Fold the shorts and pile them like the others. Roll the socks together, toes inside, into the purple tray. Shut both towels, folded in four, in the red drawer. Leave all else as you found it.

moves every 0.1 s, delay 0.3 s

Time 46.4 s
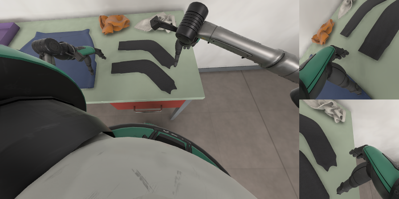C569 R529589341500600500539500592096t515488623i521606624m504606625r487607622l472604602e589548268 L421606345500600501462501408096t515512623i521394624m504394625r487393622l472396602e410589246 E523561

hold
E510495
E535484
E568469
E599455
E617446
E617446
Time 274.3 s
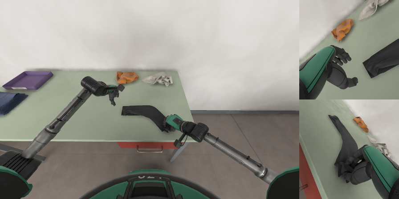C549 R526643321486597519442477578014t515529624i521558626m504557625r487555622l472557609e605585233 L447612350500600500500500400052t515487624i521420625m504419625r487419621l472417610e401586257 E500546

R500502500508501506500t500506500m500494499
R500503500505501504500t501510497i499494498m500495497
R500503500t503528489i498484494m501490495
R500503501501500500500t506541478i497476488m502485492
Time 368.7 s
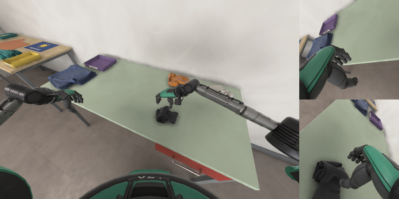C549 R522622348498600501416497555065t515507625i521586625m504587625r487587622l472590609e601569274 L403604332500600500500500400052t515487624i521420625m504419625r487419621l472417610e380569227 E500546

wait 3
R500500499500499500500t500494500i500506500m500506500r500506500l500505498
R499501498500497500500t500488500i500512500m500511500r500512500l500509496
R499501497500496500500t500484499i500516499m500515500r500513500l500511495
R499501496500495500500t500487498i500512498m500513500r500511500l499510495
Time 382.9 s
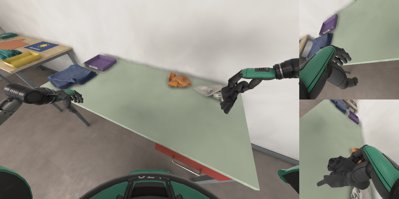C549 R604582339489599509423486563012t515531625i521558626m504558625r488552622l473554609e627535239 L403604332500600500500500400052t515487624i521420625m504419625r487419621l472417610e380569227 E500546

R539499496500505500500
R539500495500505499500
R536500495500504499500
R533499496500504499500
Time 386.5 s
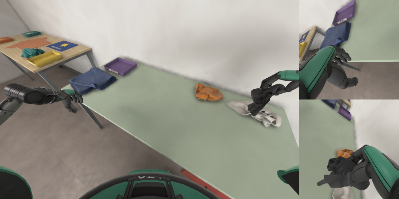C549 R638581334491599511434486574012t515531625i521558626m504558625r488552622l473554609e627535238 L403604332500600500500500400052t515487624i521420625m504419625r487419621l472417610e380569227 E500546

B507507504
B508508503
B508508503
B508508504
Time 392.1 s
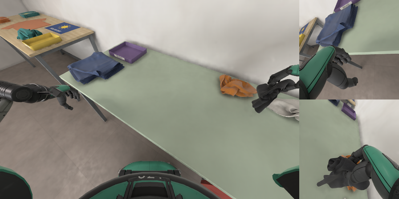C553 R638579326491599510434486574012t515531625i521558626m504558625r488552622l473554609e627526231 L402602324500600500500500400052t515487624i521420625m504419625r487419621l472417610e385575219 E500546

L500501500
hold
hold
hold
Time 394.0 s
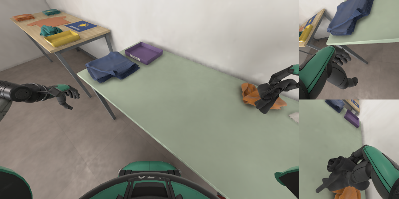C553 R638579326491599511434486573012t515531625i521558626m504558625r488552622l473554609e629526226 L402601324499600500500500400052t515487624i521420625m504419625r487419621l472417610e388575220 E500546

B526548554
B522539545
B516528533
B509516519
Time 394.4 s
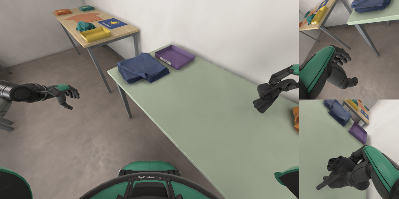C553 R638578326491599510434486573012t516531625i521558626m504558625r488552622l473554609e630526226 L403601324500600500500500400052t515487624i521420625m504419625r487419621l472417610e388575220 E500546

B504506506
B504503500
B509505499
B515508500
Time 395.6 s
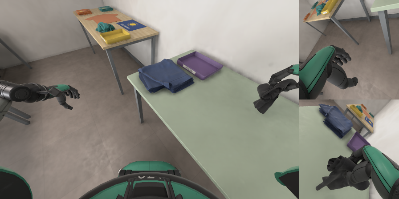C553 R638579326491599511434486573012t516531625i521558626m504558625r488552622l473554609e628526229 L402601324500600500500500400052t515487624i521420625m504419625r487419621l472417610e386575218 E500546

B546526500
B548527500
B548528500
B548528500
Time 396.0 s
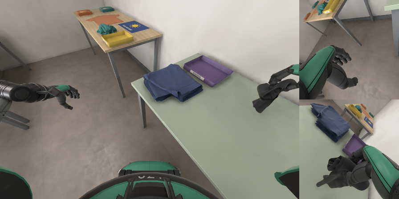C553 R638578326491599511434486573012t516531625i521558626m504558625r488552622l473554609e627526230 L403601324500600500500500400052t515487624i521420625m504419625r487419621l472417610e385575219 E500546

B548527500
B547527500
B546526500
B544525500
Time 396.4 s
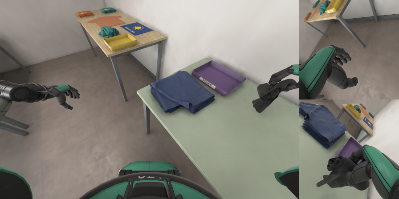C553 R638579326491599511434486573012t516531625i521558626m504558625r488552622l473554609e629526228 L403601324500600500500500400052t515487624i521420625m504419625r487419621l472417610e387575217 E500546

B541523500
B538522500
B535520500
B531518500
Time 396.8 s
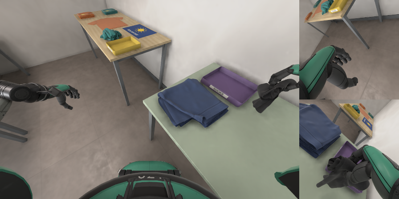C553 R638579326491599511434486574012t516531625i521558626m504558625r488552622l473554609e628526228 L403601324500600500500500400052t515487624i521420625m504419625r487419621l472417610e387575217 E500546

B527515500
B523513500
B518510500
B513507500
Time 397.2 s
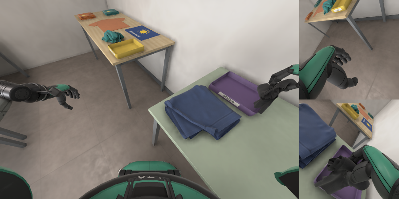C553 R638579326491599510434486574012t516531625i521558626m504558625r488552622l473554609e628526229 L403601324500600500500500400052t515487624i521420625m504419625r487419621l472417610e386575218 E500546

B508504500
hold
hold
hold
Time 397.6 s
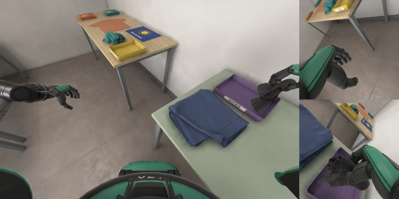C553 R638578326491599510434486574012t516531625i521558626m504558625r488552622l473554609e628525230 L403602324500600500500500400052t515487624i521420625m504419625r487419621l472417610e386575219 E500546

hold
hold
hold
hold
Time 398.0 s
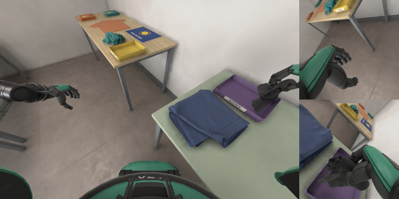C553 R638579326491599511434486573012t516531625i521558626m504558625r488552622l473554609e627526231 L402601324500600500500500400052t515487624i521420625m504419625r487419621l472417610e385575220 E500546

hold
hold
hold
hold
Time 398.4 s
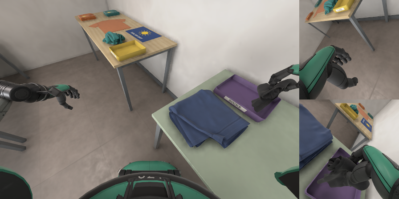C553 R638579326491599511434486573012t516531625i521558626m504558625r488552622l473554609e627526231 L403601324500600500500500400052t515487624i521420625m504419625r487419621l472417610e385575219 E500546

hold
hold
hold
hold
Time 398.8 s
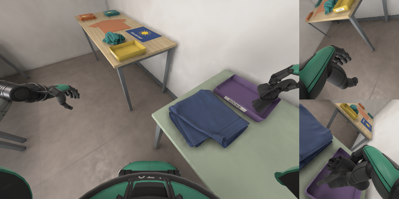C553 R638579326491599511434486573012t516531625i521558626m504558625r488552622l473554609e627526231 L403601324500600500500500400052t515487624i521420625m504419625r487419621l472417610e385575219 E500546

hold
hold
hold
hold
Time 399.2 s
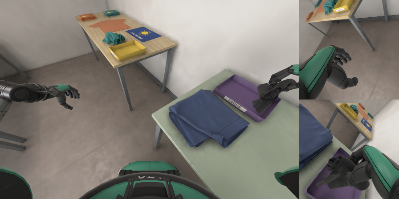C553 R638579326491599511434486573012t516531625i521558626m504558625r488552622l473554609e627526231 L403601324500600500500500400052t515487624i521420625m504419625r487419621l472417610e385575219 E500546

hold
hold
hold
hold
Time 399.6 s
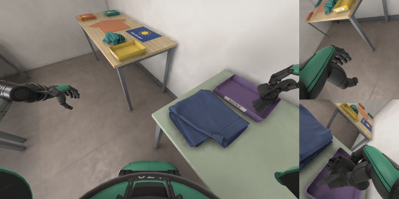C553 R638579326491599511434486573012t516531625i521558626m504558625r488552622l473554609e627526231 L403601324500600500500500400052t515487624i521420625m504419625r487419621l472417610e385575219 E500546

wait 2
E492499
E469498
E435496
E402494
E381492
E377492
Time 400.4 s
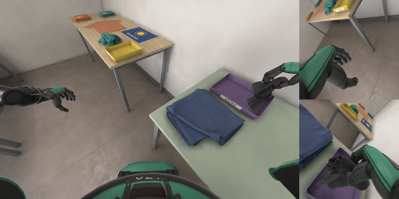C553 R635579331491599510431486571012t516531625i521558626m504558625r488552622l473554609e627526235 L399601321500600500503500400052t515487624i521420625m504419625r487419621l472417610e386575216 E498546

E391493
E421495
hold
hold
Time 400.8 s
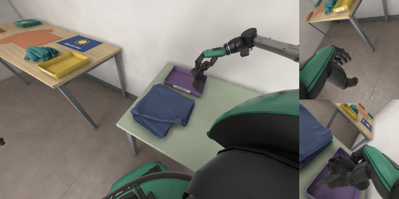C550 R570580383487599505405486529012t516531625i521558626m504558625r488552622l473554609e608527295 L368602261500600500551500414052t515487624i521420625m504419625r487419621l472417610e406577163 E469544

hold
hold
hold
hold
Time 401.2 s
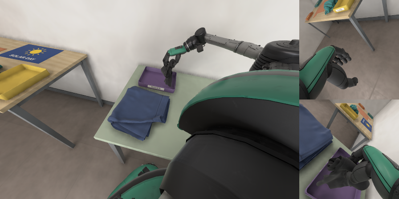C548 R536580394486599502401486509012t516531625i521558626m504558625r488552622l473554609e592527316 L364603233500600500568500426052t515487624i521420625m504419625r487419621l472417610e422577145 E457543

hold
R496500503
R492500506
R486500510
R483499513500500499500
R481500514
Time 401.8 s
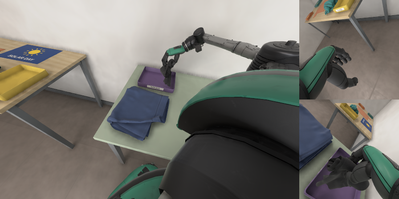C548 R534580395486599502401486509012t516531625i521558626m504558625r488552622l473554609e592528317 L364603233500600500568500427052t515487624i521420625m504419625r487419621l472417610e422577145 E457543

R481500514
R482501513501500499500
R483501512
R484502512500500499500
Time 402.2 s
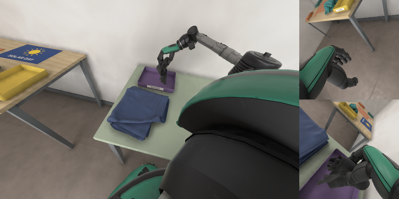C548 R528581400487599501401487509012t516531625i521558626m504558625r488552622l473554609e586538322 L364603233500600500568500427052t515487624i521420625m504419625r487419621l472417610e422577144 E457543

R484502511500500499500
R486503510
R488503509501501499500
R489503508
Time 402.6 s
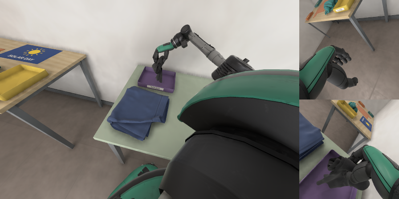C548 R521582406488599501401488509012t516531625i521558626m504558625r488552622l473554609e577545327 L364603233500600500568500427052t515487624i521420625m504419625r487419621l472417610e422577145 E457543

R490503507500500499500
R492504506500500499500
R493504505
R495505504501500499500
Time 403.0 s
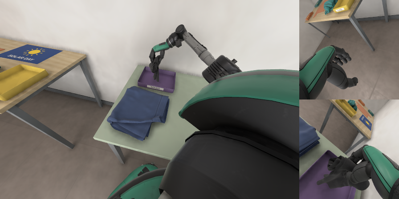C548 R516583409489599501401489510012t516531625i521558626m504558625r488552622l473554609e570547331 L364603233500600500568500427052t515487624i521420625m504419625r487419621l472417610e422577144 E457543

R496505503500500499500
R498506502500500498500
R498507501500500498500
R498510500500500497500
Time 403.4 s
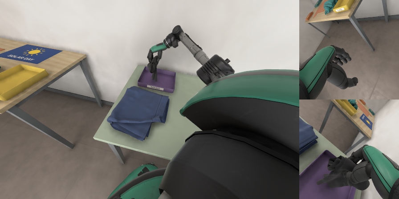C548 R513585411490600501401490509012t516531625i521558626m504558625r488552622l473554609e565548332 L364603233500600500568500427052t515487624i521420625m504419625r487419621l472417610e422577144 E457543

R499514500500500496500
R500516500500500495500
R500516500500500495500
R501514500500500495500
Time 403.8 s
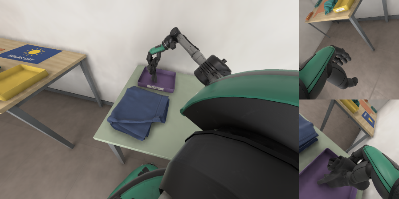C548 R512589412494600501401494510012t516531625i521558626m504558625r488552622l473554609e563549333 L364603233500600500568500427052t515487624i521420625m504419625r487419621l472417610e422577144 E457543

R502512500499500494500
R506511500499500494500
R509510499500500494500
R512509498500500494500
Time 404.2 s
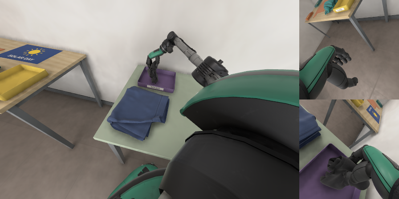C548 R513596412501600500400501510012t516531625i521558626m504558625r488552622l473554609e561550333 L364603233500600500568500427052t515487624i521420625m504419625r487419621l472417610e422577144 E457543

R512507499499500495500
R510505499499500496500
R507503499500500497500
hold
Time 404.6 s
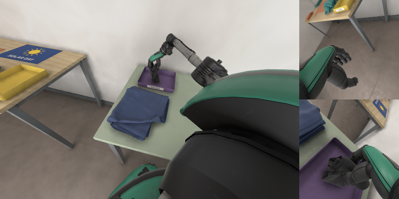C548 R517600411510599499401510510012t516531625i521558626m504558625r488552622l473554609e560550333 L364603233500600500568500427052t515487624i521420625m504419625r487419621l472417610e422577144 E457543

R502500500
hold
hold
hold
